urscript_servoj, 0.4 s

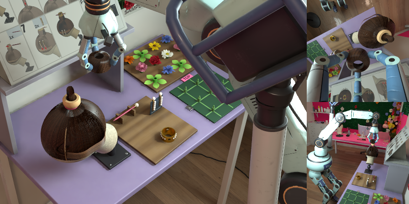R joints -22 26 56 -4 89 -24, 520 204 393, 0 0 -100, 70 72 0, 54, tips 0 -35 146, 31 18 147, -30 17 147. Torso joints 206. Base. Camera -351 687 1158, 58 -45 -68, -57 -82 5
servoj([-0.3908, 0.4509, 0.9737, -0.0631, 1.5533, -0.4110])
rq_move(157)
set_thumb([0.000, -0.035, 0.146])
set_index([0.031, 0.018, 0.147])
set_middle([-0.030, 0.017, 0.147])
set_torso([0.206])
set_base([0.000, 0.000, 0.0000])

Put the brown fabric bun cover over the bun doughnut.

servoj([-0.5375, 0.5345, 0.8163, -0.0810, 1.6377, -0.2727])
rq_move(184)
set_thumb([0.000, -0.029, 0.145])
set_index([0.024, 0.014, 0.145])
set_middle([-0.023, 0.013, 0.144])
